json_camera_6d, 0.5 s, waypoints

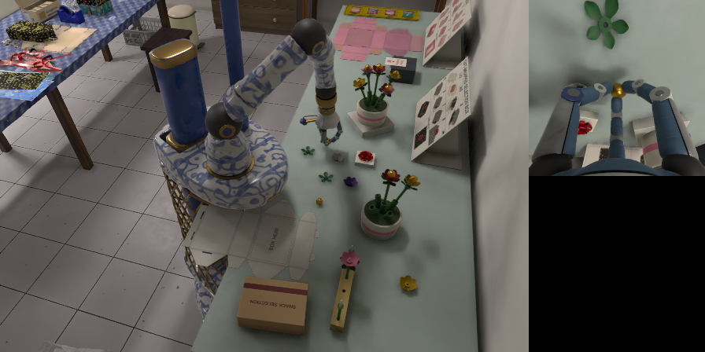R 252 -142 1599, 15 66 74, 43 -72 55, 17, tips 0 -16 146, 15 8 146, -15 8 146. Base. Camera 1085, -5 -71 -70
{"arm": {"position": [0.252, -0.142, 1.599], "rotation": [-0.891, -0.234, 0.389, 0.429, -0.717, 0.550], "gripper": 0.017, "thumb": [0.000, -0.016, 0.146], "index": [0.015, 0.008, 0.146], "middle": [-0.015, 0.008, 0.146]}, "base": [0.000, 0.000, 0.000]}

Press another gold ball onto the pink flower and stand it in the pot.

{"arm": {"position": [0.252, -0.144, 1.605], "rotation": [-0.946, -0.077, 0.315, 0.311, -0.498, 0.810], "gripper": 0.002, "thumb": [0.000, -0.013, 0.144], "index": [0.011, 0.007, 0.144], "middle": [-0.011, 0.007, 0.144]}, "base": [0.000, 0.000, 0.000]}
